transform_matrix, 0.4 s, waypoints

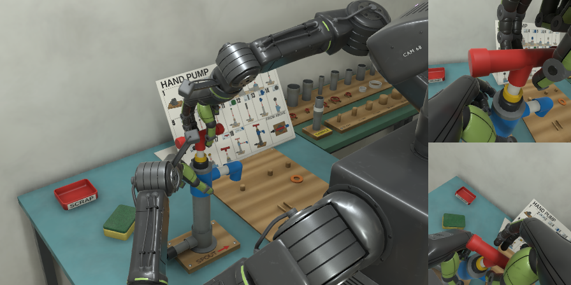R 489 77 321, 0 0 -100, 100 -5 0, 41, tips 15 19 124, 24 75 125, 6 75 125, -10 40 66, -22 39 59. L 490 83 206, -8 -71 -70, -99 13 -1, 44, tips 15 -6 124, 15 -87 126, 6 -44 74, -10 -40 66, -22 -39 60. Base. Camera -280 652 902, 66 -53 -53, -63 -78 0
right matrix: 0.050 0.999 0.001 0.489 0.999 -0.050 -0.004 0.077 -0.004 0.002 -1.000 0.321; gripper: 0.041; thumb: 0.015 0.019 0.124; index: 0.024 0.075 0.125; middle: 0.006 0.075 0.125; ring: -0.010 0.040 0.066; little: -0.022 0.039 0.059
left matrix: -0.098 -0.992 -0.083 0.490 -0.694 0.128 -0.708 0.083 0.713 -0.012 -0.701 0.206; gripper: 0.044; thumb: 0.015 -0.006 0.124; index: 0.015 -0.087 0.126; middle: 0.006 -0.044 0.074; ring: -0.010 -0.040 0.066; little: -0.022 -0.039 0.060
base: 0.000 0.000 0.000

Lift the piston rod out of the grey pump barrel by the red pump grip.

right matrix: 0.049 0.999 0.000 0.489 0.999 -0.049 -0.003 0.077 -0.003 0.001 -1.000 0.321; gripper: 0.038; thumb: 0.015 0.022 0.124; index: 0.024 0.072 0.125; middle: 0.006 0.072 0.125
left matrix: -0.098 -0.992 -0.083 0.490 -0.694 0.128 -0.709 0.084 0.713 -0.011 -0.701 0.206; gripper: 0.041; thumb: 0.015 -0.011 0.124; index: 0.015 -0.085 0.126; middle: 0.006 -0.043 0.075; little: -0.021 -0.039 0.060
